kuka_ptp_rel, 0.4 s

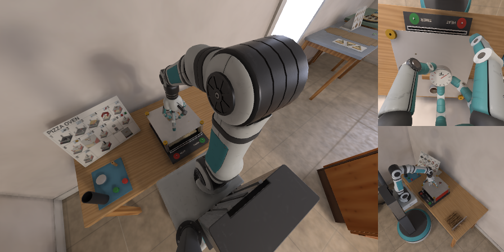R joints 5 -3 128 1 54 -47, 433 -25 275, 0 1 -100, 74 67 1, 41, tips 0 -29 146, 89 -29 145, 17 23 146, -17 23 146, -89 -29 145. Torso joints 710. Base. Camera 1 149 845, 47 -30 -83, -53 -85 0

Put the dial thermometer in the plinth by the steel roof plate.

PTP_REL {A1 11.34, A2 2.57, A3 -0.62, A4 0.00, A5 -1.90, A6 -11.35}
GRIP(26.2)
